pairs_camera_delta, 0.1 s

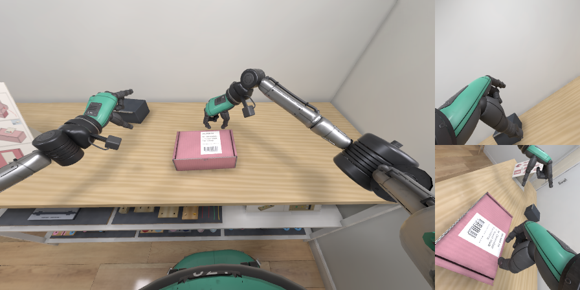R -7 -73 563, -1 52 86, -100 -1 -1, 24, tips 15 19 125, 15 73 125, 6 43 74, -10 41 66, -22 39 59. L -294 -121 488, 10 -14 99, -9 99 15, 72, tips 15 12 123, 15 -106 124, 6 -43 74, -10 -41 66, -22 -39 59. Base. Head -4 43. Camera 485, 1 -67 -74

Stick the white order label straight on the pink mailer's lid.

R: position x=-19 y=+9 z=+15 rotation rx=+0.7 ry=-0.5 rz=-0.7 grip=-7 thumb thumb_x=+1 thumb_y=+3 thumb_z=+0 index index_x=+1 index_y=-5 index_z=-1 middle middle_x=-1 middle_y=+0 middle_z=-1 ring ring_x=+0 ring_y=+0 ring_z=-1 little little_x=+0 little_y=+0 little_z=+0 | L: position x=+0 y=+0 z=+0 rotation rx=+0.0 ry=+0.0 rz=+0.0 grip=-1 thumb thumb_x=+0 thumb_y=+0 thumb_z=+0 index index_x=+0 index_y=+1 index_z=+0 middle middle_x=+0 middle_y=+0 middle_z=+0 ring ring_x=+0 ring_y=+0 ring_z=+0 little little_x=+0 little_y=+0 little_z=-1 | base forward=+0 left=+0 turn_left=+0.0 | head pan=+0.1 tilt=+0.0
